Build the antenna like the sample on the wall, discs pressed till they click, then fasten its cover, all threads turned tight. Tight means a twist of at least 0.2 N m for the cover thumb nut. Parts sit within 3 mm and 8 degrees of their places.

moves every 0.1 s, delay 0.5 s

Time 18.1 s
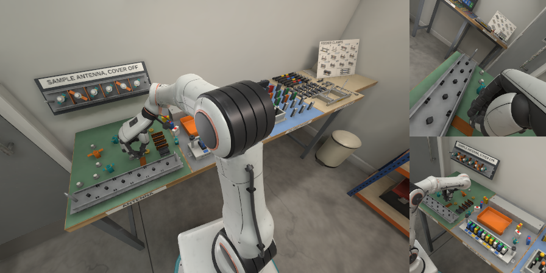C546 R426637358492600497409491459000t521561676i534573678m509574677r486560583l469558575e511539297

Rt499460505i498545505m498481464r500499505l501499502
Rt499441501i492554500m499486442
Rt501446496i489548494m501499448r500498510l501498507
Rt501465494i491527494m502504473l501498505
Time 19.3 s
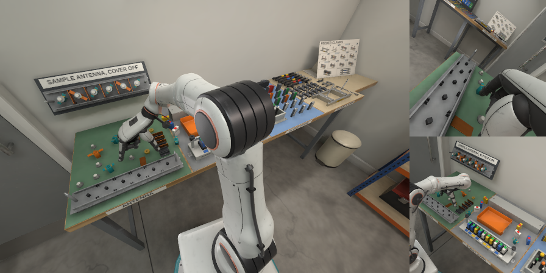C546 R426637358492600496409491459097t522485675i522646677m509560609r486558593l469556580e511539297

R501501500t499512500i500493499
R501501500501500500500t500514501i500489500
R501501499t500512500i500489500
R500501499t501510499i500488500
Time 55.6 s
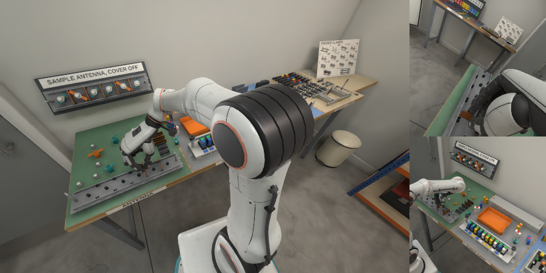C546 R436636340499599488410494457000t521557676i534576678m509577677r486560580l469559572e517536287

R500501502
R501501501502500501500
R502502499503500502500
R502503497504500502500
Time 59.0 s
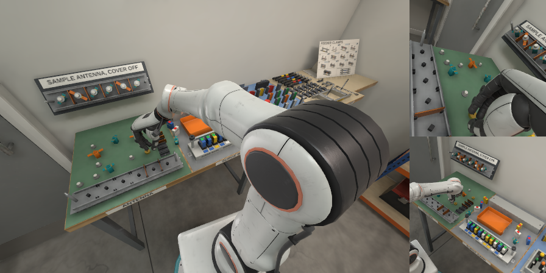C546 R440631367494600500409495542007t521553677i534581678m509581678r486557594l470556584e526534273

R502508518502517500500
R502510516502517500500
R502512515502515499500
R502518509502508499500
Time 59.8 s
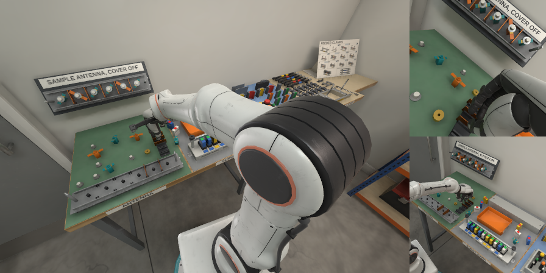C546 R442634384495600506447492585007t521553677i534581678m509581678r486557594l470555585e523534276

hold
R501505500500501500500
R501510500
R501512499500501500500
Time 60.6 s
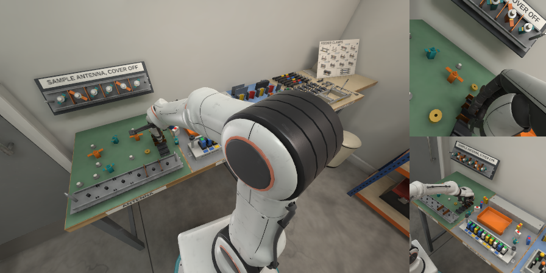C546 R442642386496600507454491588007t521553677i534581678m509581678r486557594l470555585e520535280

Rt500503500i499497500m500497500
Rt500505500i499495500m500495500
Ri500495500
Rt500502500i500494500m499500500
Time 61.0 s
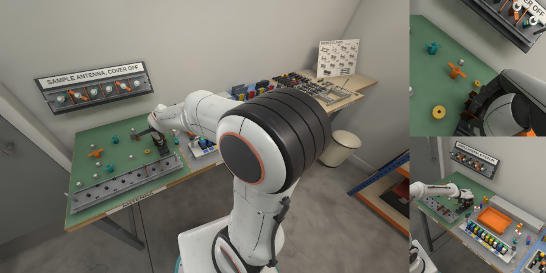C546 R442646386496600507455492589007t521553677i534581678m509581678r486557594l470555585e519535282

Rt500503499i500499499m499499499r500500499
Rt501507497i499498498m499497498r500500496l501501497
R501498500t501510496i498497498m500495498l501501496
R501488500i499496498m500496498r500500496
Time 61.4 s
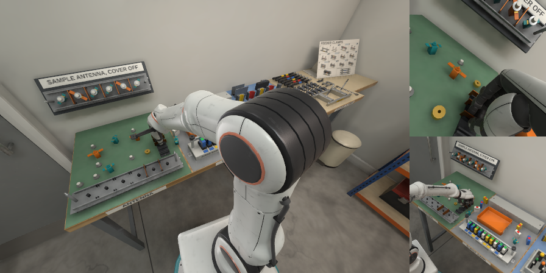C546 R442646386496600507455492589001t521555677i534578678m509578678r486557594l470555585e519535282

R501478498500499500500i499495498r500500496l501501496
R499474492500494500500m500496498r500500496
R496475486500488500500r500501496l501501497
R495476483499486500500r500501496l500501497
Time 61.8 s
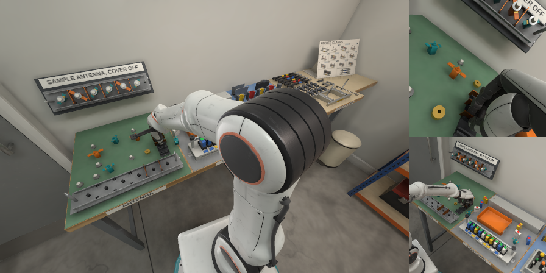C546 R442646386496600507455492589000t521557676i534577678m508577678r486557592l470556583e519535282

R494482481499484501500
R493492479499482501500r499501496l500501497
R493498478498482501500
R492499478498481501500r500501497l500501497
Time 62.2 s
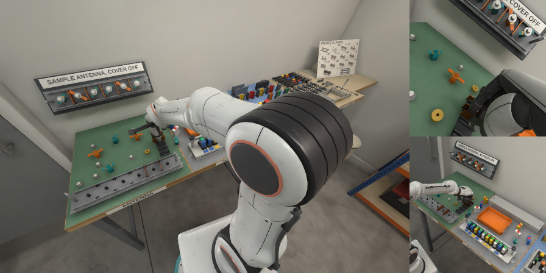C546 R441638384496600507449492586000t521557676i534577678m509577677r486557587l470557578e522534278

R492499476498479501500r500502498
R491500472498476502500
R489500469498473502500
R487500464497469501500
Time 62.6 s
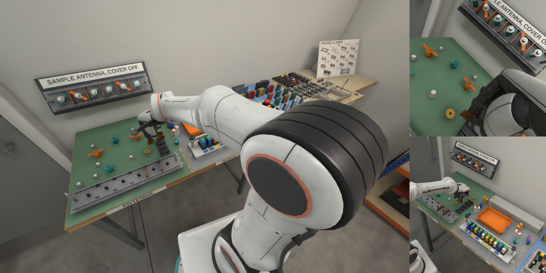C546 R438632374494600505427492568000t521557676i534577678m509577677r486558582l470559574e526534273

R486500461496466501500
R485500460496465501500
R485500460496465500500
R486500461496466500500
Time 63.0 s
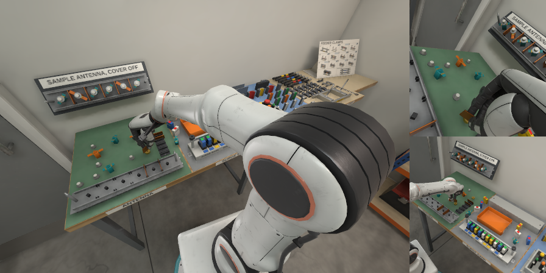C546 R433632362492600501408492538000t521557676i534577678m509577677r486560580l469559572e525534273

R487502465496470500500
R492509477497480499500
R496513487497489499500
R499509495
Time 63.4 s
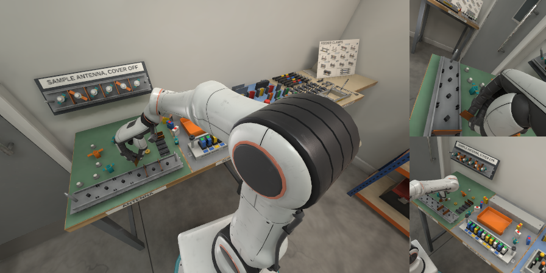C546 R426631345493600494401492487000t521557676i534577678m509577677r486560580l469559572e521534280

R501503499
hold
hold
R501502498502499500500
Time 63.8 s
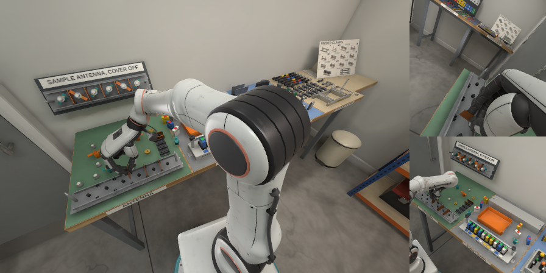C546 R422635334496599490411492456000t521557676i534577678m509577677r486560580l469559572e514536286

R501504498504499500500
R501504498
R501503499
R501504500
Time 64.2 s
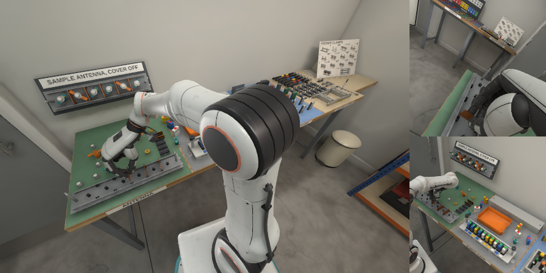C546 R422636333496599489411492456000t521557676i534577678m509577677r486560580l469559572e514536287

R501504500
R501502501
R500500501
R500500501502500500500
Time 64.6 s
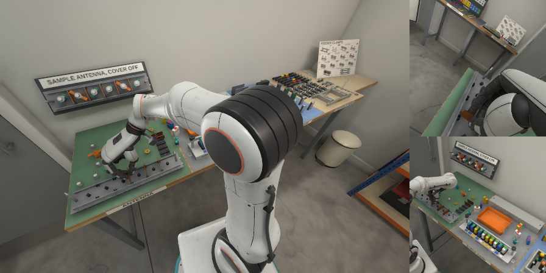C546 R422637333497600492411493455000t521557676i534577678m509577677r486560580l469559572e514536286

R501502499503500501500
R502503498504500502500
R503504497504500503500
R503504497504500502500
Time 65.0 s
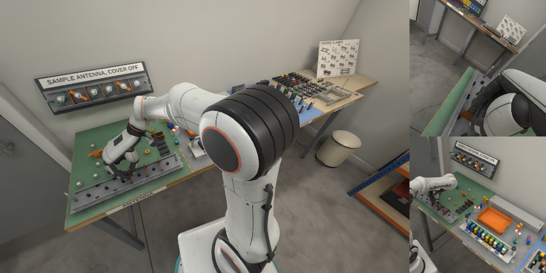C546 R422639333497600492411493455000t521557676i534577678m509577677r486560580l469559572e514536286

R502504498503500502500
hold
hold
Rt501506498i499497499r500501499
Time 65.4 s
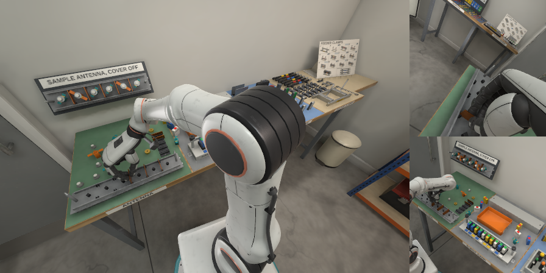C546 R422641333494600497411494454000t522557676i534577678m509577677r486560580l469559572e515536284

Rt500502500i500499500m500499500
Rt500499500i500501500m500501500r500499500
Rt500499500i500501500m500502500r500499500
Rt500499500i500502500
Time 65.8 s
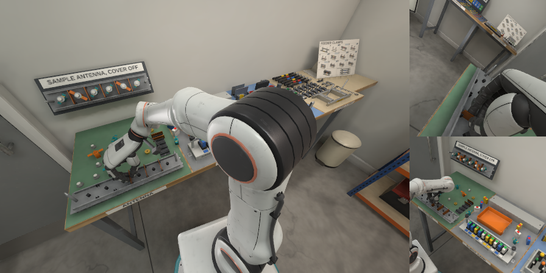C546 R422642333493600500411493454000t522557676i534577678m509577677r486560580l469559572e516535283

hold
R501498500
R501490500
R502480501500501500500
R504474510500508500500m500501500r500500502l500499501
R507474521500516500500t500499500r500497504l500498505
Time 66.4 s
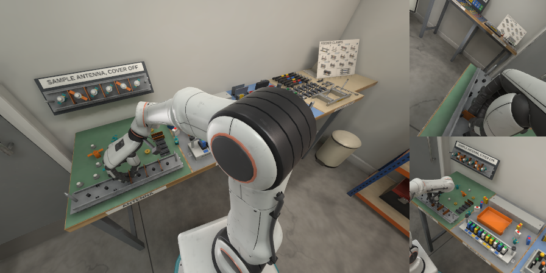C546 R422642333493600500411493454002t521555676i534579678m509579677r486560580l469559572e516535283

R510483532499523500500t500498500i500501500m500501500r500498508l501496506
R511494540499529501500l501498507
R511500543500532501500m500501500r500500504
R512500543501532500500r500500503l501500505
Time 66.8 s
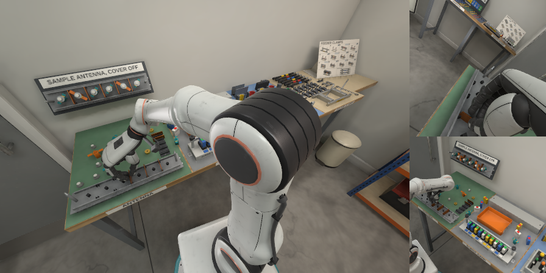C546 R422638333493600500411493455003t521555676i534579678m509579677r486560580l469559572e518535282

R512499543501532500500r500500503l500500502
R512499542501532501500r499500503l500500503
R511499539502530501500r499500503
R510499535502527500500r500500503l501500502
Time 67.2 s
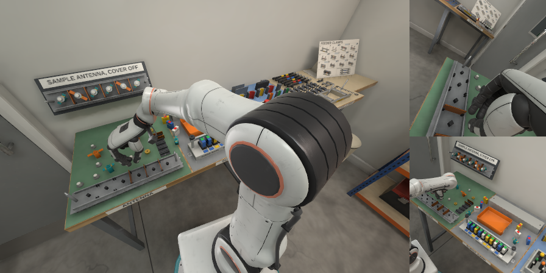C546 R426631346493600500401493487006t521553676i534580678m509580677r486557587l469556579e522534278

R509499533502525500500r500500502
R508500530502522500500
R507500527502520500500
R507502526502519500500
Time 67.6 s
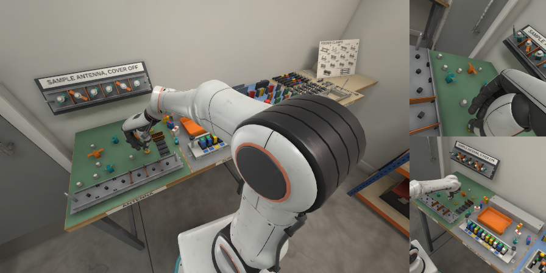C546 R431631367493600502409493541006t521553676i534580678m509581677r486557591l469556583e523534277

R507509526502519499500
R507516525502519499500
R504519517502513500500
R502520506
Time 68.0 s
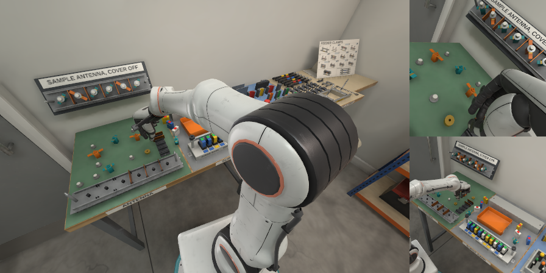C546 R435631380494600504427492568006t521553676i534580678m509581677r486557594l470556585e522534278

R501515500
hold
R501500499
hold
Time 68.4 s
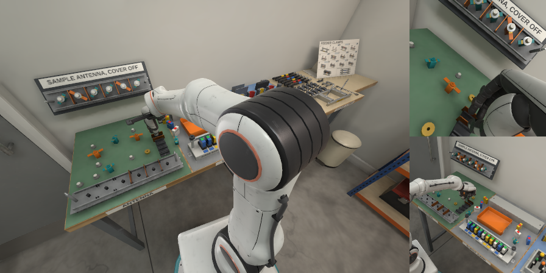C546 R438636393495600507452492587006t521553676i534580678m509581677r486557594l470556585e517535285

hold
R501503499500501500500
R501508499
R501512500
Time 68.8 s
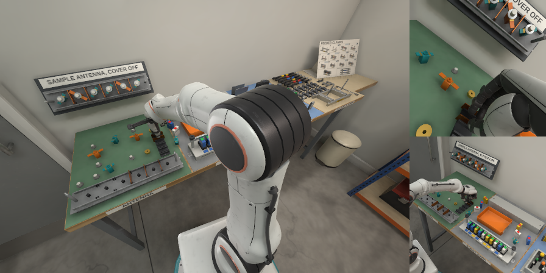C546 R438641394496600508454491588006t521553676i534580678m509581677r486557594l470556585e516536286

R501511500499500500500
R502507499
R501502499
hold
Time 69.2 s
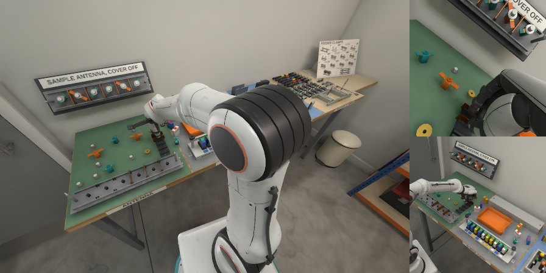C546 R438642394496600508454491588006t521553676i534580678m509581677r486557594l470556585e516536286

hold
Ri500499500
Rt500504500i500495500m500496500
hold
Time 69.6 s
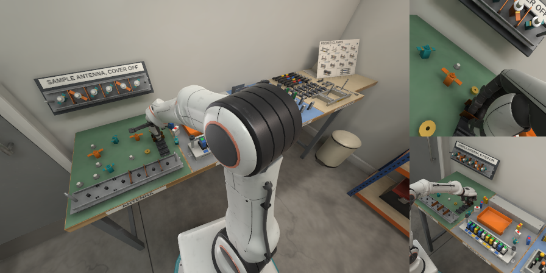C546 R438646393496600507454492589006t521553676i534580678m509581677r486557594l470556585e515536288

Ri500495500m500496500
Rt500499500i499499500m499500500
Rt500503499i499497499m499499499r500500499l500500499
Rt501508497i499496498m500497498r500500496l500500496
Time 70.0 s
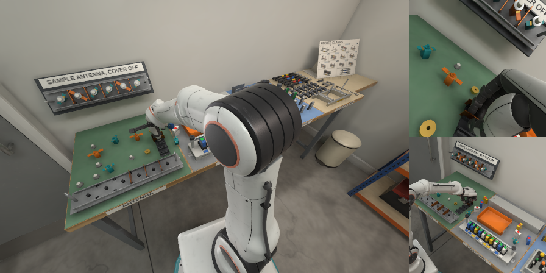C546 R438646393496600507454492589005t521554676i534579678m509580678r486557594l470556585e515536288

Rt501510497i499495498m500496498l501500496
Rr500500496l501501496
R501492500i499495498r500500496l501501496
R501483499r500501496
R499472493500496500500r500501496l501501497
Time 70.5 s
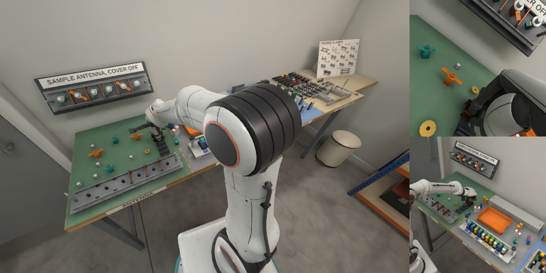C546 R438646393496600507454492589000t521556676i534577678m509577677r486557592l470556583e515536288

R495464484500490500500r500501496l500501497
R491470477499485500500
R489485472499482501500r500501496l500501497
R488496470498480501500
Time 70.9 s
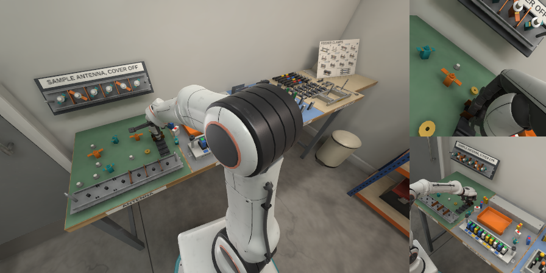C546 R438644394496600507454492589000t521557676i534577678m509577677r486557587l470557579e515536287

R487498468498478501500
R486499467498478502500r499502499l500501498
R486499465498477502500
R484499461498473502500
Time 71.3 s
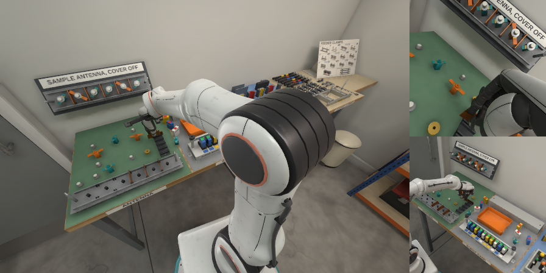C546 R434632384495600506437492578000t521557676i534576678m509577677r486558582l469558575e520535280

R481499456497470502500r500502499
R480500454497469501500
R480499454497469501500
R480499453496468500500
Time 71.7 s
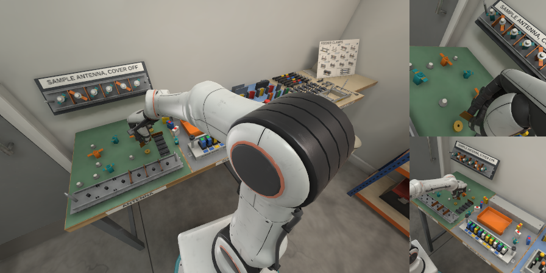C546 R428632370493600503415492553000t521557676i534576678m509577677r486560580l469559572e522534278

R479500453496468500500
R480501454496470500500
R482501458496472500500
R487506470497479500500
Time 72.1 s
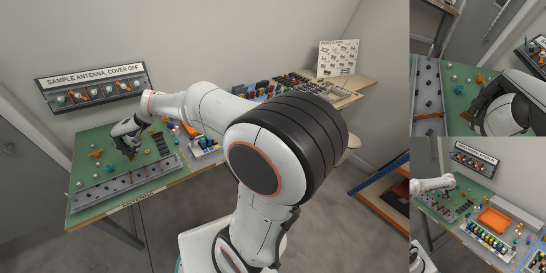C546 R419632350492600497401492509000t521557676i534576678m509577677r486562579l469560572e520534279

R494512484497489500500
R499510494
R501504499
hold
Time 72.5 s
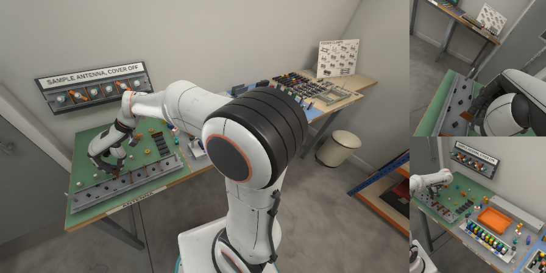C546 R410632330495600491407493464000t521557676i534576678m509577677r486562579l469560572e512536285

hold
R500501498501501498500
R500503497503502496500
R500504498
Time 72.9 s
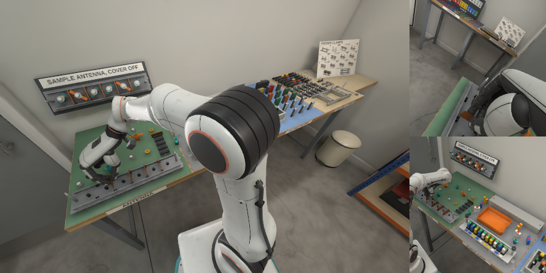C546 R408635326497599489411492455000t521557676i534576678m509577677r486562579l469560572e509537287

R501503499501501500500
R501504500
R501503500
R501502501
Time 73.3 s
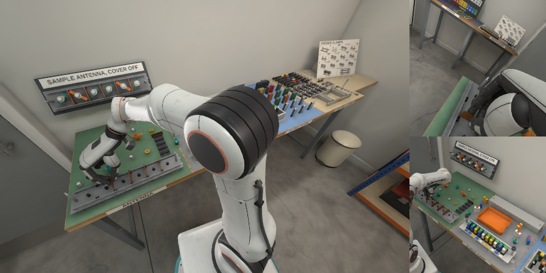C546 R408637326500600490410495457000t521557676i534576678m509577677r486562579l469560572e509537287

R500500502
R500500501501500501500
R501502499503500501500
R502503498504500502500
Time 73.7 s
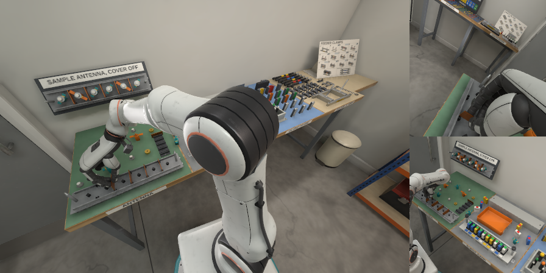C546 R408638325500600491409496458000t521557676i534576678m509577677r486562579l469560572e509537287

R503504497504500503500
R503504497504500502500
R502503498503500501500
R501502499502500501500
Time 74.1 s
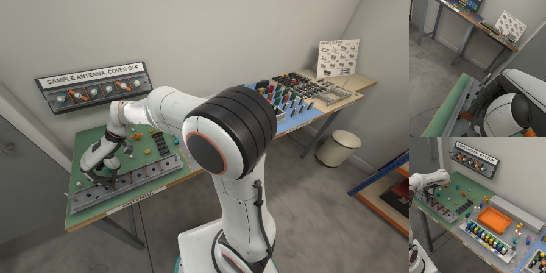C546 R408639326499600493409496458000t521557676i534576678m509577677r486562579l469560572e509537287

hold
hold
hold
Rt500504499i499498499m500498499
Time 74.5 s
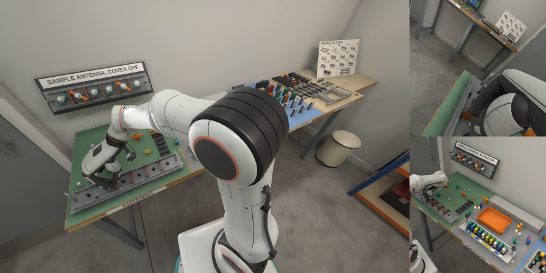C546 R408642325496600499410496458000t521557676i534576678m509577677r486562579l469560572e511536285

Rt500499500i500500501m500499500
Ri500501500m500501500
Rt500498500i500502500m500502500
Rm500502500
hold
R502494500i500502500r500499502l500499502
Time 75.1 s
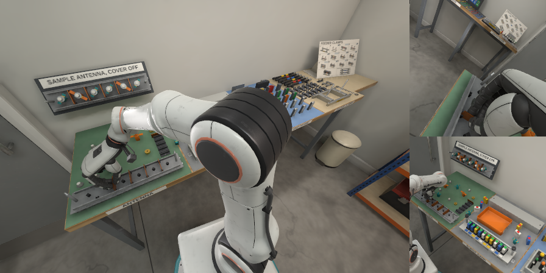C546 R408642325496600499410496457000t521556676i534577678m509578677r486562579l469560572e511536284

R502484499t500499500r500500505l501497507
R503476506500504500500m500501500r500498506l501498505
R507473519500511500500t500498500r500497509l501498508
R513479534499519501500
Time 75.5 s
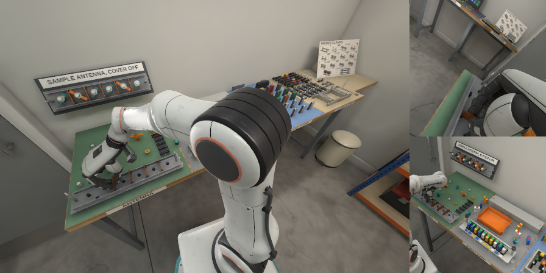C546 R408642325496600499410496457004t521554676i534579678m509580678r486562579l469560572e511536284

R517490547500526501500r500500503l501499506
R519498554500531501500r500500503l500500503
R520499555500532501500l500500502
R521500555501532501500
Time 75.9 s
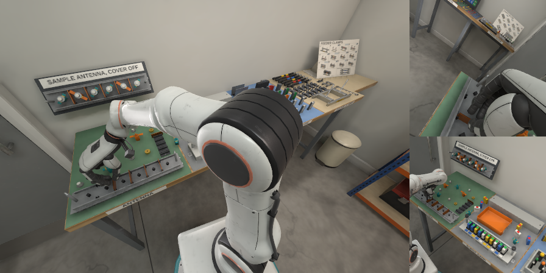C546 R409633329496600500407496465006t521553676i534580678m509580678r486559587l469557579e515535282

R520500554502532501500r500499502
R519499553502531500500l501500500
R518499551502530500500
R516499547503528500500
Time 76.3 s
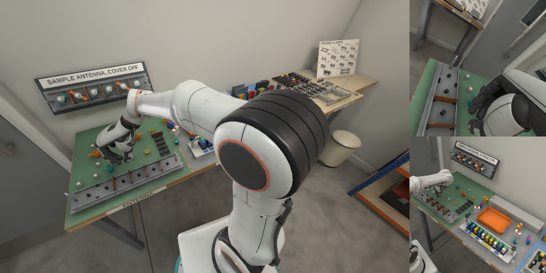C546 R417631351494600500400494508007t521552676i534580678m509581678r486558592l469556584e519535280

R516500543503526500500
R514499540503523500500
R513503538502522500500
R513512537502522500500
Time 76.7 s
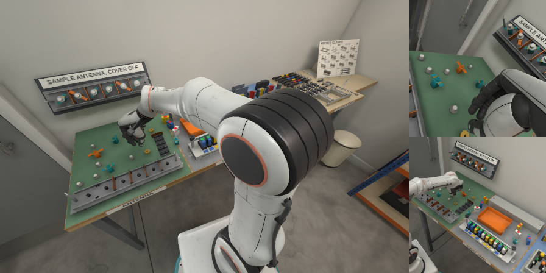C546 R424631372494600502412494547007t521552676i534580678m509581678r486557594l470556585e519535281

R511520530502518500500
R506522516502509500500
R502519504
R501510499
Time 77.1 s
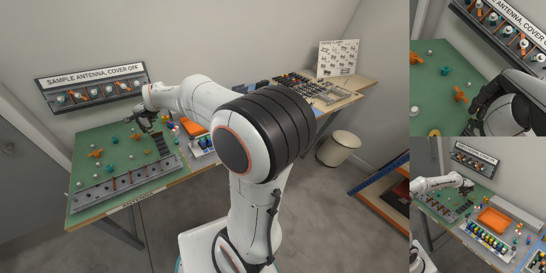C546 R431631393495600505440493579007t521552676i534580678m509581678r486557594l470556585e516536287

hold
hold
hold
R501505499501501499500
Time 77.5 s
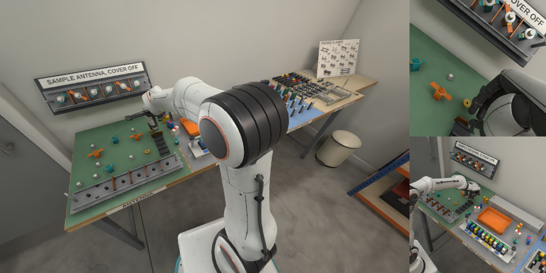C546 R434640401495600507454492588007t521552676i534580678m509581678r486557594l470556585e512538292

R501510499
R501512499500501500500
R502511500
R501506500
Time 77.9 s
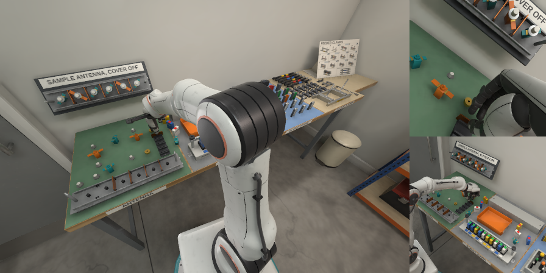C546 R434641401496600508453491588007t521552676i534580678m509581678r486557594l470556585e512538292

hold
R501498499
hold
hold
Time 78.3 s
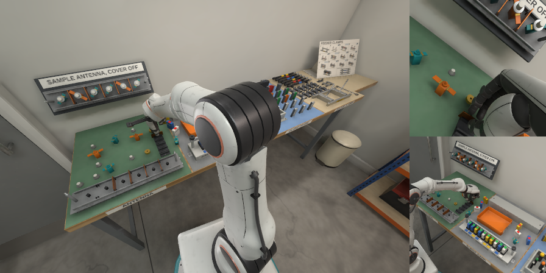C546 R434646401496600508455491589007t521552676i534580678m509581678r486557594l470556585e511538294

hold
Rt500503501i500495500m500496501
hold
Rt500504500i500494500m500495500
Rt500506499i500499499m500498499
R501494499t501504498i499497498m500497498r500500499
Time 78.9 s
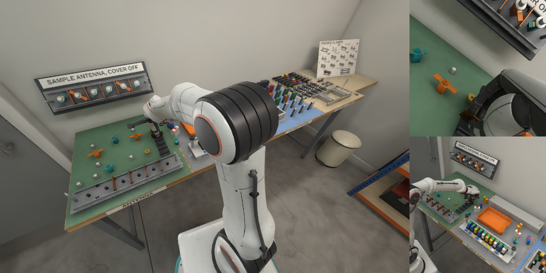C546 R434646401496600508455491589007t521552676i534580678m509581678r486557594l470556585e510538294

R501484499t501507498i498496498m500496498r500500496l500500497
R498472493500496500500t501509497i498493498m499494497l501500496
R492463480500489500500r500500496
R487468468499483501500t501510497i499495498r500500496l501501496
